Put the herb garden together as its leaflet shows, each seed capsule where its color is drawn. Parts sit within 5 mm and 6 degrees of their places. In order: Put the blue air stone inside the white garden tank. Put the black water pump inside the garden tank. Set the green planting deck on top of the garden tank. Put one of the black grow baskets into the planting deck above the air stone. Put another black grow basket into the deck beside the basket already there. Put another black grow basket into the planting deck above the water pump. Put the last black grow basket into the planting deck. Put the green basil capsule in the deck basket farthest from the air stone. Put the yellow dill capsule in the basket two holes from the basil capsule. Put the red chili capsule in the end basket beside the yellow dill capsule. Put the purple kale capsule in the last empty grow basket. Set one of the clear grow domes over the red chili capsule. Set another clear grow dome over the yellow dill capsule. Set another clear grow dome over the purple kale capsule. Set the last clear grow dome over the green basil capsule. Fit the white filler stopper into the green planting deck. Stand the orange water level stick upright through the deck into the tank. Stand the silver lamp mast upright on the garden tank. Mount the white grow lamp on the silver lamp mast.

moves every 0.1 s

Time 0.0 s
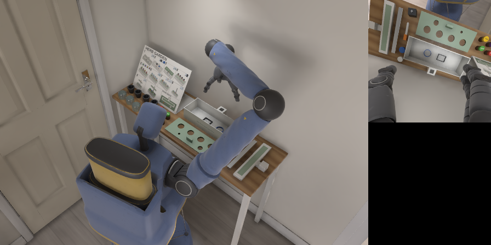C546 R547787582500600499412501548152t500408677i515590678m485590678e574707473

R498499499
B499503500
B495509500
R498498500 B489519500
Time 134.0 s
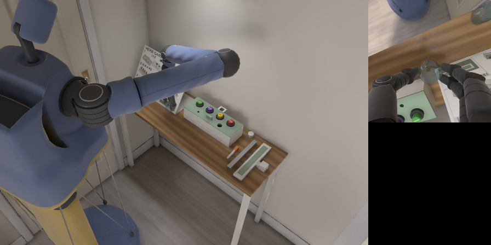C546 R477828603500600500462500593047t500465676i515534678m485535678e537697528

R550482480500494499500e520488455
R551480482500494499500e519487454
R551481482499494500500e516489456
R551482481499494500500e513491458
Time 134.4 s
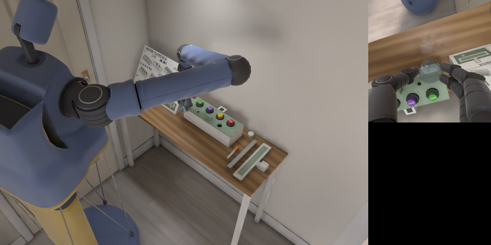C546 R499820595499600500454499589047t500465676i515534678m485535678e545692509

R551482481500494499500e512491457
R551482481500493499500e510494460
R552484481500493499500e508494462
R551486481500494499500e506494465
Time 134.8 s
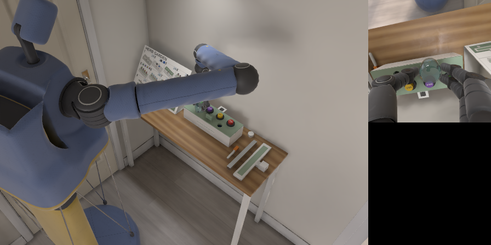C546 R521814586500600501445499584047t500465676i515534678m485535678e549688491

R552487481500494499500
R552487481499493499500
R553490480499493499500
R553494481500493499500e502499477
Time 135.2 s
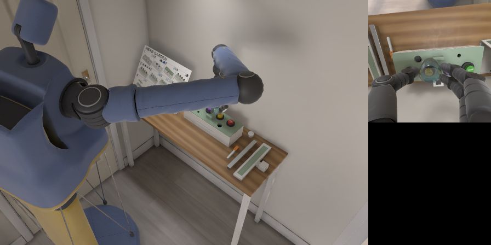C546 R543810578500600500437500578047t500465676i515534678m485535678e550688477

R551500481500493499500
R546508483500493499500
R537517486500494499500
R523519492500495499500
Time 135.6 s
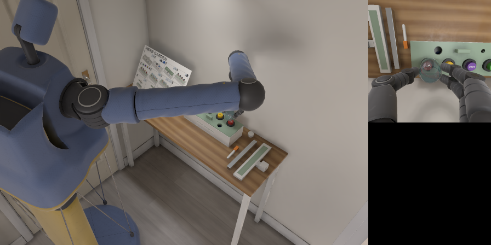C546 R562815571499600500430499571047t500465676i515534678m485534678e551689470

R509514496
R500507499500499499500
R498502500
hold
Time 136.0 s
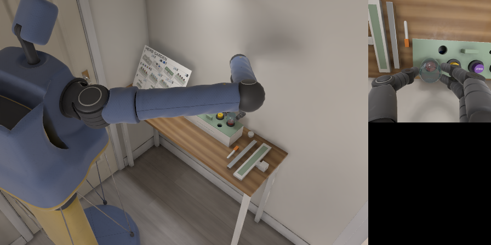C546 R563819571500600500429500570047t500465676i515534678m485534678e551691470

R499499499500500499500
hold
hold
R498498500
hold
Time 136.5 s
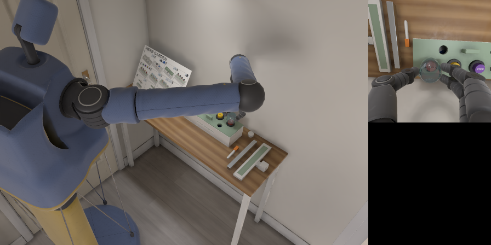C546 R563819571500600500429500570047t500465676i515534678m485534678e551691470

hold
hold
R499504502500499500500
R499510504
R499516504e500506511
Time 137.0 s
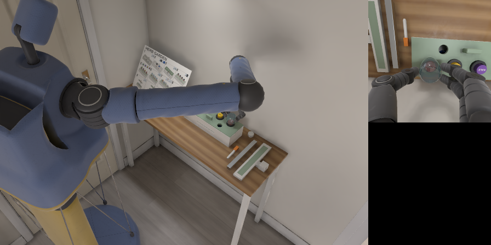C546 R563822572500600500428500569047t500465676i515534678m485534678e551692472

R498517502e500507509
R498514500e500506506
R499509498
R499504499
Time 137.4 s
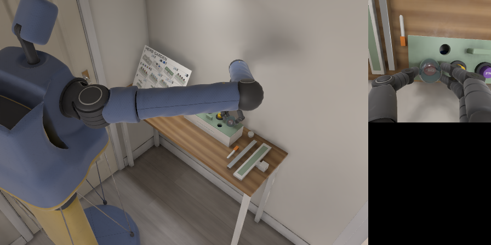C546 R563828572500600500428500569047t500465676i515534678m485534678e551694474

hold
hold
Rt500506499i500496499m500496499
Rt500502500i500499500m500499500
Rt500499500i500501500m500501500
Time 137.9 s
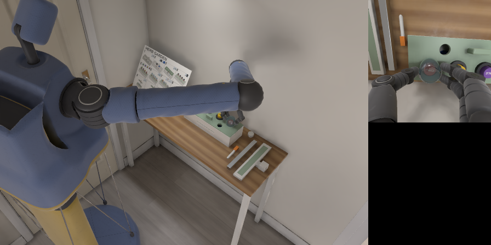C546 R563828572500600500428500569047t500464677i515534678m485534678e551694474

Rt500498500i500502500m500502500
Rt500497500i500504500m500504500
Rt500496500i500505500m500505500
Rt500495500i500506500m500505500
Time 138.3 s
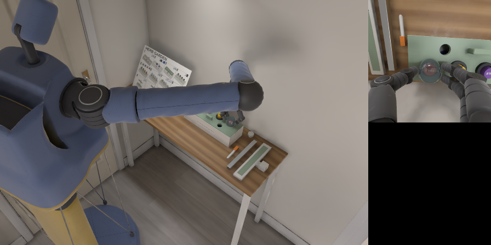C546 R563828572500600500428500569054t500461677i515537678m485538678e551694474

hold
hold
hold
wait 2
R499496499
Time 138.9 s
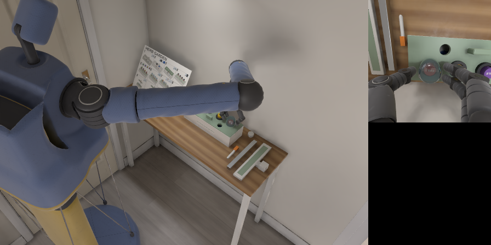C546 R563828572500600500428500569061t500457677i515541678m485541678e551694474

R498490499
R497482500t500498500i500502500m500503500
R489476503500497500500
R479473507500495500500
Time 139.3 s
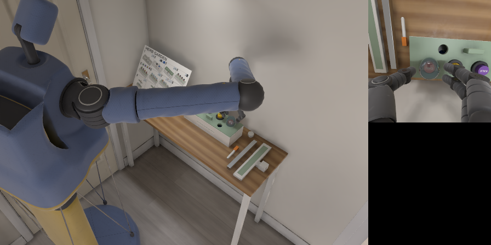C546 R562822572500600500427500568064t500456677i515542678m485542678e551692472

R464478513500493500500e498489512
R452486517500492500500
R446492519499492500500
R445495519499493501500
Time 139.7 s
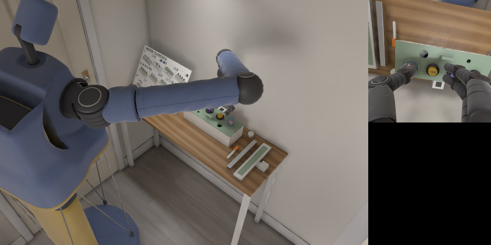C546 R542816580501600500419501559065t500455677i515543678m485543678e550688481

R446498519500493501500e496499529
R446500518500493500500e495497531
R446500518500493500500e494499533
R445501519500493501500e493502534
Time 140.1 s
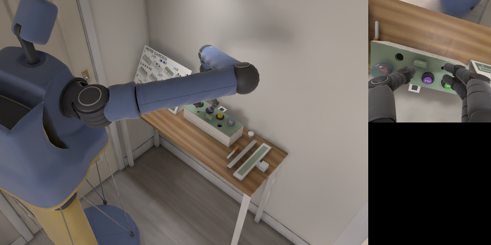C546 R522816587501600500415501552065t500455677i515543678m485543678e548687492

R445502520500493501500e492503536
R446503519500493501500e491503536
R445504518500493500500e489503538
R446504518500494500500e488504538
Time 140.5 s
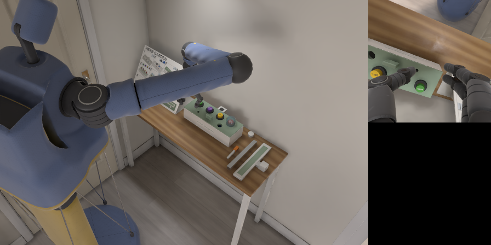C546 R500818596501600500410501543065t500455677i515543678m485543678e544687508

R446504519500494501500e486505539
R446504519501493501500e484505539
R445506519501493500500e482506541
R447506518500493500500e479506543
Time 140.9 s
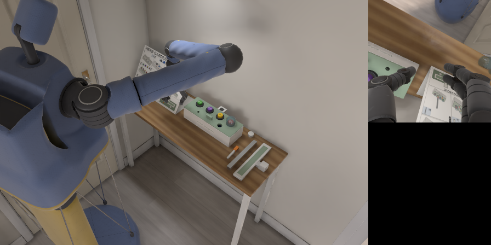C546 R478821605500600500406500534065t500455677i515543678m485543678e537689527

R446507518500493500500e478508542
R446508519500493500500e476510542
R446508518500493500500e473510542
R447508518500493501500e473509539
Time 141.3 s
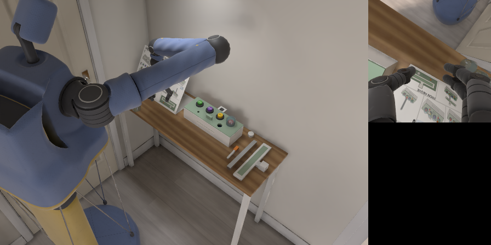C546 R456824613500600500403501524065t500455677i515543678m485543678e526691546

R447510518500493501500e470511539
R447510519501493500500e466512540
R447513518501493500500e465516538
R448515518501493500500e466518535
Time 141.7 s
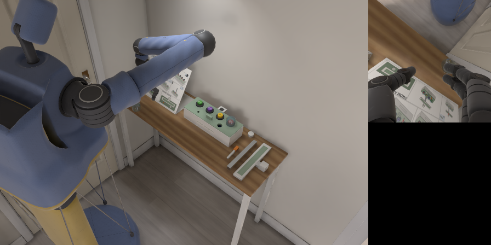C546 R434830622500600500401500514065t500455677i515543678m485543678e512696564

R455517516500493500500e468516531
R461520512500493500500e472517526
R476517507501495501500e483515515
R488512503501497501500
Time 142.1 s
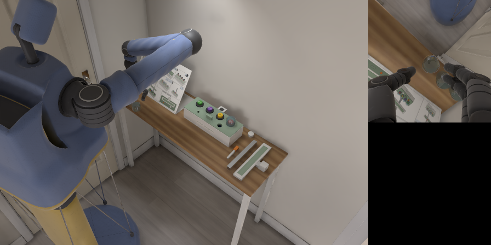C546 R419838628500600500400500505065t500455677i515543678m485543678e500703575

R497505501
R498503499
hold
R498499500
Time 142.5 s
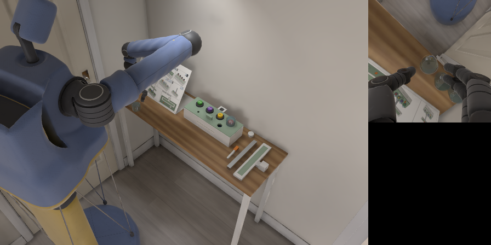C546 R418839628499600500400499504065t500455677i515543678m485543678e500704576

hold
hold
hold
R500505499500499499500
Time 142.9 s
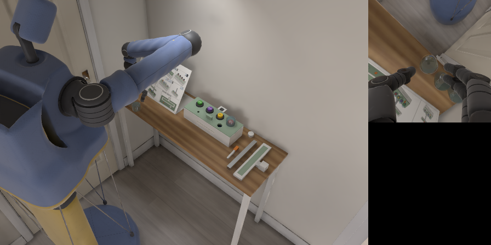C546 R418840628500600500400500504065t500455677i515543678m485543678e500704576

R501511498
R501517498
R500520499t500504500i500496500m500496500
R499519499t500505500i500495500m500495500
